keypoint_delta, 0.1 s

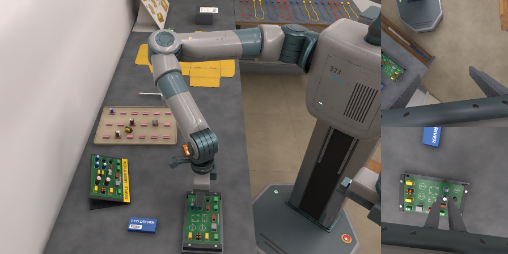R 37 914 632, 0 100 -1, 4 1 100, 18. L 349 630 337, 0 100 0, 73 0 -69, 128. Base. Camera 992, 0 68 73, 100 -1 0

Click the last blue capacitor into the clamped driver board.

R485450519503500494499500506 L501500500499500500499500500 B500500500
